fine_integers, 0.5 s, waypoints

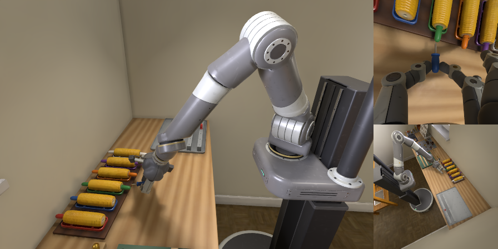R 613 38 81, 46 -26 -85, 5 -95 31, 11, tips 0 -19 175, 30 95 176, 0 15 178, -30 94 177. Base. Camera 413 692 660, 4 -90 -43, -100 -4 1
61266,3796,8118,27621,1758,6541,1132,0,-1922,17541,3034,9526,17601,0,1540,17784,-3034,9417,17671,0,0,0

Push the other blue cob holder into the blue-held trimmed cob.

64639,10897,5412,27583,261,8464,0,0,-1006,17194,3034,9503,17610,0,152,17220,-3034,9483,17606,-1,0,12
